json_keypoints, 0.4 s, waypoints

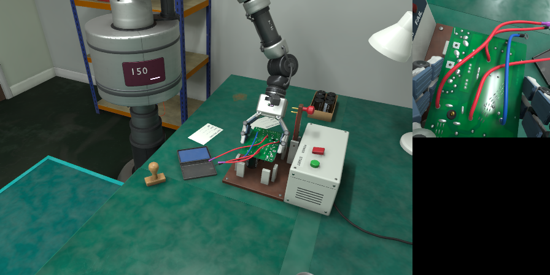R 517 289 91, 40 -40 -82, -70 -71 0, 104. Camera 1214 -149 695, -77 28 -58, 34 94 0
{"arm": {"points": [468.3, 337.0, 190.4, 560.4, 333.4, 91.5, 472.9, 245.0, 91.5]}}

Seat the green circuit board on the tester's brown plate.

{"arm": {"points": [468.1, 337.1, 163.3, 557.2, 330.7, 64.4, 475.9, 248.3, 64.2]}}
